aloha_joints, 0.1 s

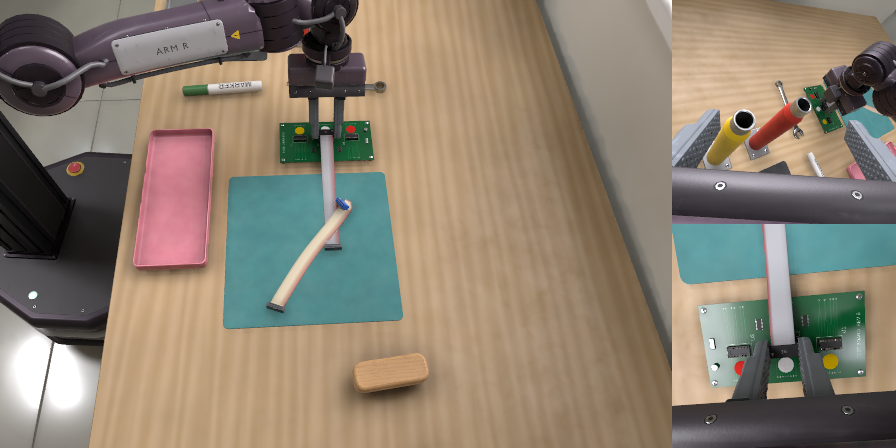R joints 42 -6 -27 53 0 -97 -71, 621 -90 29, 2 -25 -97, -100 -10 0, 24. L joints 6 55 11 123 -67 -8 -80, 519 227 265, 63 -54 -56, -37 -84 39, 110. Torso joints 746. Camera 633 -629 693, 1 48 -87, 100 4 3
[0.110, 0.962, 0.187, 2.145, -1.171, -0.148, -1.396, 1.00, 0.731, -0.098, -0.477, 0.918, -0.005, -1.699, -1.248, 0.22, 0.746]

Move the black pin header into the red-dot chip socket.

[0.113, 0.961, 0.181, 2.141, -1.170, -0.149, -1.399, 1.00, 0.737, -0.099, -0.476, 0.927, -0.007, -1.711, -1.248, 0.00, 0.746]
